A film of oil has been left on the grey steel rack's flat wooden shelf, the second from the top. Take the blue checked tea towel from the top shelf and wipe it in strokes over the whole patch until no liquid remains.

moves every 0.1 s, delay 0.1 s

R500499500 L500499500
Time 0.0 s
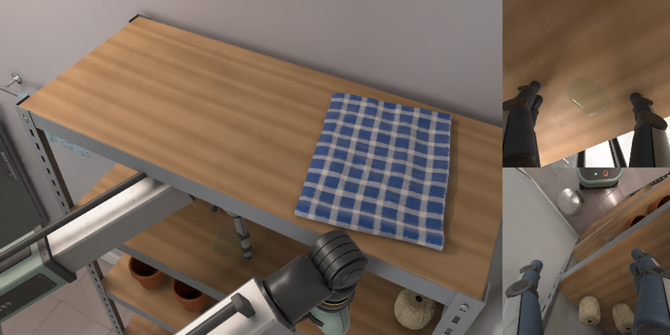C547 R531696340500600500454500589126t500425646i512574647m488574647e511645329 L492721415500600500546500411126t500575645i512426647m488426647e470667404

L504499502501500498500
L511499507503501494500
R499499498 L521499513506502489500
R499499496 L531499518509503484500
R499499494 L538498521511503481500
R499499492 L541497522513503479500
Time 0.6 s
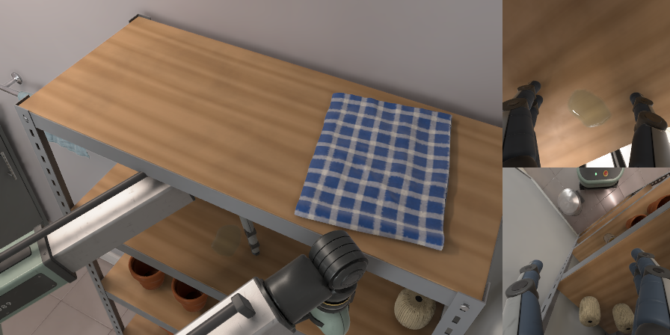C547 R531696340500600500454500589126t500425646i512574647m488574647e511645329 L498721419510599505545500410126t500575645i512426647m488426647e471667404

R499499491 L540496521513503478500
R499499489 L538495519513504477500
R500499487500500499500 L534494513512505477500
R500499486 L529495505512506477500
R499499486 L516496489510507481500
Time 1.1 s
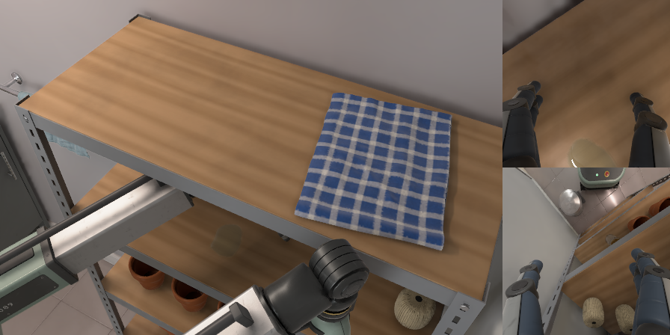C547 R531696335500600500454500589126t500425646i512574647m488574647e510645325 L516719428543588522540504408126t500575645i512426647m488426647e468673403

R499499486 L499499469507508487500
R499499486 L483499454503508493500
R499499486 L472500445501508497500
R499499487 L467498442500507499500
R498499488501500499500 L463498442500506499500t500499500i500501500m500501500
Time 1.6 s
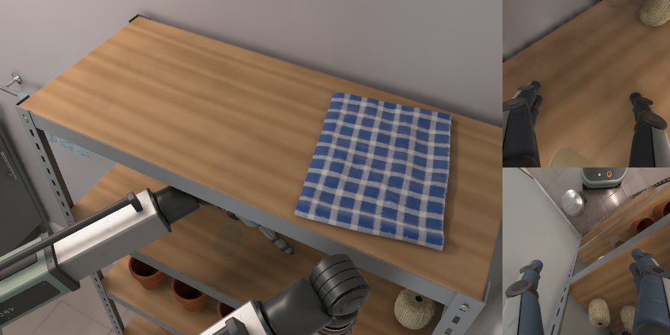C547 R531696330501600500454500589126t500425646i512574647m488574647e510645321 L516719416557579523531505405126t500575645i512426647m488426647e458677392

R498499489 L462495441500505500500t500488500i500512500m500512500
R498499489 L460492442499505500500i500512500m500512500
R499499490 L460487442499504502500t500489500i500511500m500511500
R499499491 L459485442498504503500t500493500i500511500m500511500
R499499492 L461480443498504503500t500494500i500504500m500504500
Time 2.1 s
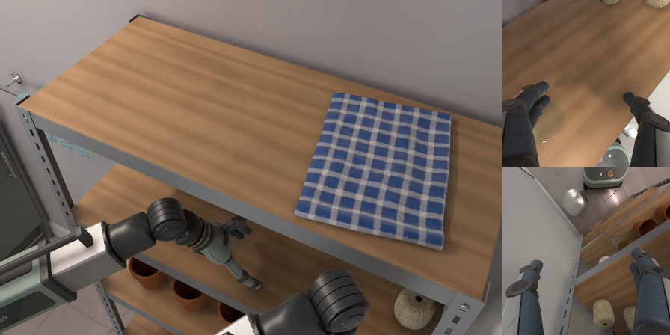C547 R530696325502600501454500589126t500425646i512574647m488574647e508645315 L498716389559579518523505403105t500562646i512439647m488439647e438675369

R499499493 L463476444499504503500t500495500i500504500m500504500
R499499495 L471465450500504501500t500499500i500500499m500500499
L482452458502504498500t500496501i500508500m500508500
L492441466504504496500t500498500i500503500m500503500
L497435470505504494500
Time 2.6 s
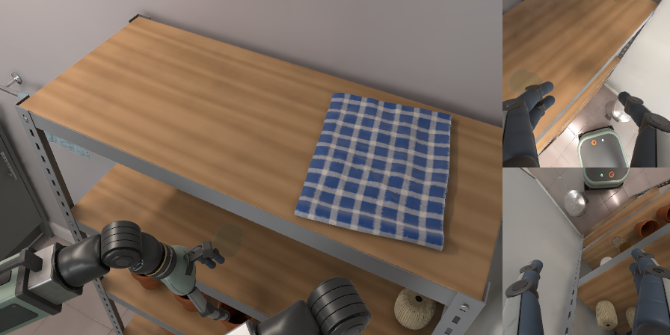C547 R530696323502600501454500589126t500425646i512574647m488574647e508645314 L486705369559580515518505402094t500557646i512446647m488446647e428667356

R500499500 L499433472505504494500t500487499i500510500m500510500
L500432472505504493500t500500499i500500499m500500499
L501432473505504493500t500493500i500505500m500505500
L502431475506504493500t500506500i500494500m500494500
L504431478506504493500
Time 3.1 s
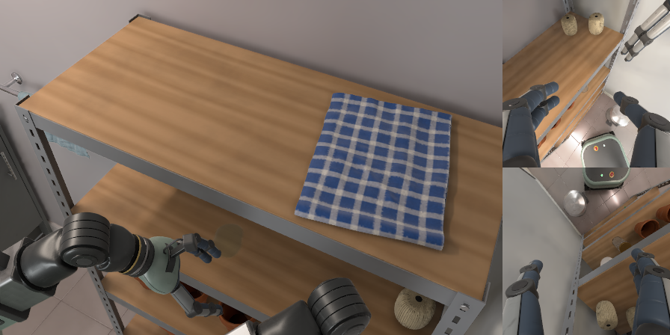C547 R530696322502600501454500589126t500425646i512574647m488574647e508645314 L486678357566573518514511402081t500550646i512452646m488452646e426648346

L506430482507504493500
L512431489506503493500
L519432497506503492500
L528438509504503492500
L537447520503504493500
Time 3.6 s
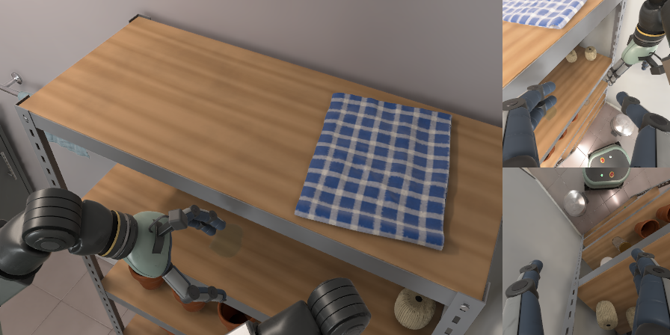C547 R530696322502600501454500589126t500425646i512574647m488574647e508645314 L491646351575563520510520402090t500554646i512447647m488447647e429624339

L544460532501503493500
L549472542499503494500
L551483549497503495500
L550489552495503495500
L550493553495503495500
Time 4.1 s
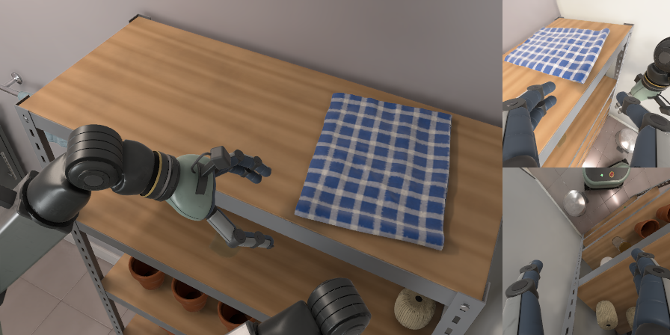C547 R530696322502600501454500589126t500425646i512574647m488574647e508645314 L508632363580558517507519402090t500554646i512447647m488447647e441615351

L550494553495502495500
L545496548495502496500
L537496540496502497500
L524497527
L512498514
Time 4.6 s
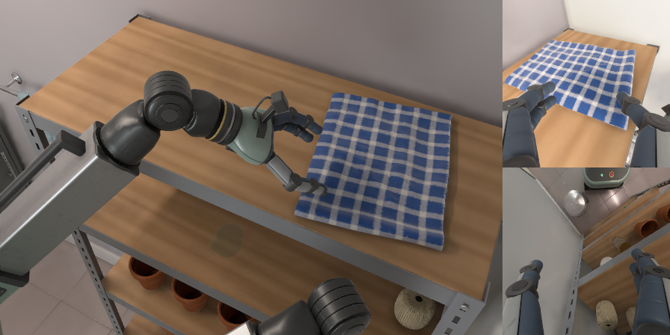C547 R530696323502600501454500589126t500425646i512574647m488574647e508645314 L529630385584554510504511401090t500554646i512447647m488447647e460613375

L504499506500500499500
hold
hold
hold
hold
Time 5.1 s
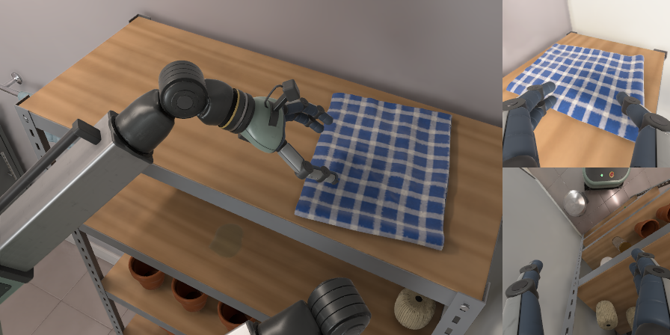C547 R530696322502600501454500589126t500425646i512574647m488574647e508645314 L531630387584553509504511401090t500554646i512447647m488447647e461613376

hold
L499498499
R499498500
L499498499
hold
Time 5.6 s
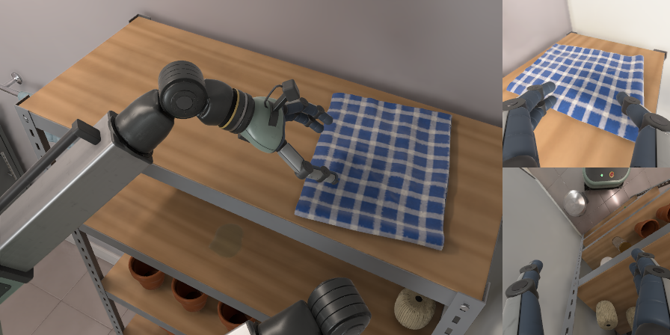C547 R530696322502600501454500589126t500425646i512574647m488574647e508645314 L531630387584553509504511401090t500554646i512447647m488447647e461613376

hold
L508507502500499500500
L516515504
L520523504
L517526504500499500500
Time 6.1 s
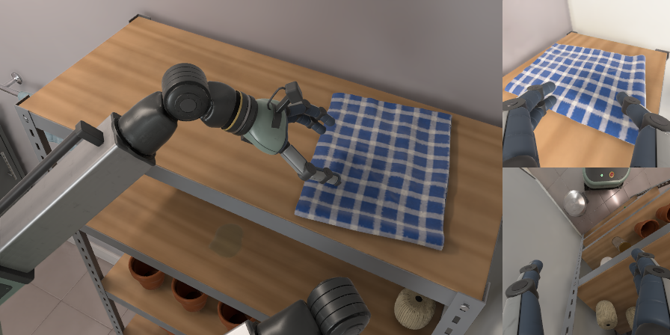C547 R530695322502600501454500589126t500425646i512574647m488574647e508645314 L534633388584553510505511401090t500554646i512447647m488447647e464616376

L510524502
L504519501
L501511501
L500505501
hold
